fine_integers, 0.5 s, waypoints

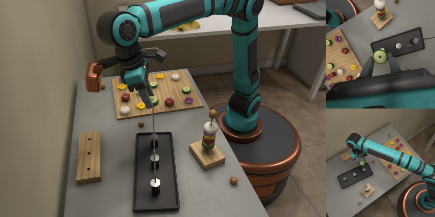R 496 546 211, -31 -2 -95, -6 100 0, 39. Camera 397 1142 660, 8 -78 -63, -100 -9 0
49574,54587,21079,839,-28256,117,3878

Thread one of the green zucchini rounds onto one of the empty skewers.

49335,54552,16375,834,-28244,116,3286
